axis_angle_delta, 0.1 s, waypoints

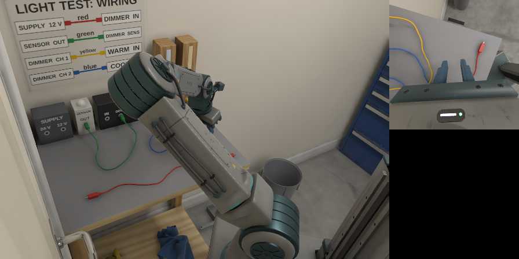R 251 -439 953, -16 -33 -93, -88 47 -1, 28. Base. Camera 183 407 1616, 10 -78 -62, -98 -19 8

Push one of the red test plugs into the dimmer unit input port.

position: -5.3 0.5 -1.7; rotation: 0.00 0.02 -1.00 13.7
base: 0.0 0.0 0.0
